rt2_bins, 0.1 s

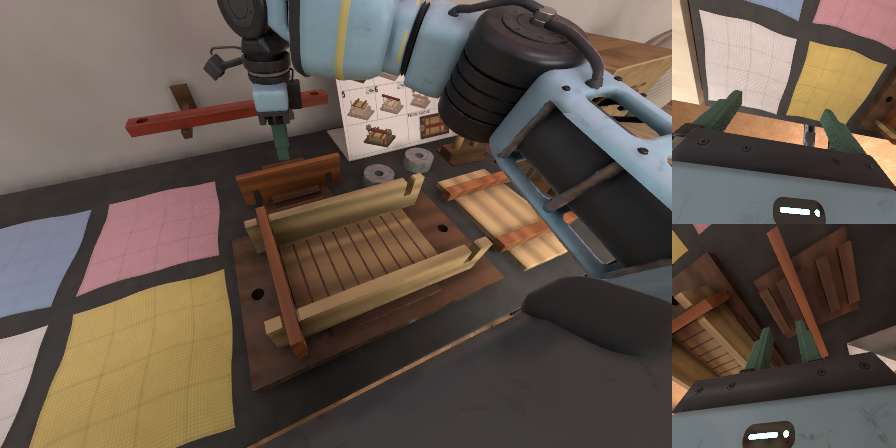R 644 -85 160, 1 0 -100, 97 -24 0, 33. L 433 394 243, 0 0 -100, 0 -100 0, 110. Base. Head -22 50. Camera 228 -29 410, 60 -24 -77, -37 -93 0

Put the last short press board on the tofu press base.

0 136 125 128 128 128 139 179 128 128 128 128 128 128 0 128 128 128 128 128
